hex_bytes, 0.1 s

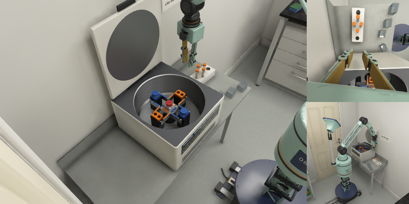R 142 898 1048, -1 100 -1, 61 0 -79, 40. Base. Camera 1167, -5 77 64, 100 6 0

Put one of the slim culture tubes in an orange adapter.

8FE7F088E8057EE74CC59800800800
